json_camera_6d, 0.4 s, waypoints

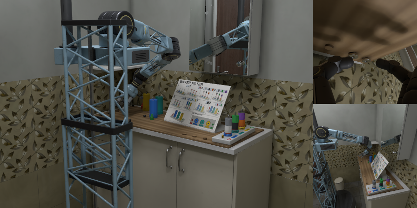R -256 15 2655, -58 81 12, -1 14 -99, 48, tips 0 -37 158, 30 125 157, 0 35 160, -30 124 157. Base. Camera 1493, 0 -98 -20
{"arm": {"position": [-0.256, 0.015, 2.655], "rotation": [0.815, 0.575, 0.074, -0.007, 0.137, -0.991], "gripper": 0.048, "thumb": [0.000, -0.037, 0.158], "index": [0.030, 0.125, 0.157], "middle": [0.000, 0.035, 0.160], "ring": [-0.030, 0.124, 0.157]}, "base": [0.000, 0.000, 0.000]}

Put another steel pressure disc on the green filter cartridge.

{"arm": {"position": [-0.319, 0.033, 2.698], "rotation": [0.757, 0.652, 0.026, -0.097, 0.152, -0.984], "gripper": 0.049, "thumb": [0.000, -0.037, 0.158], "index": [0.030, 0.124, 0.157], "middle": [0.000, 0.035, 0.160], "ring": [-0.030, 0.124, 0.156]}, "base": [0.000, 0.000, -0.001]}
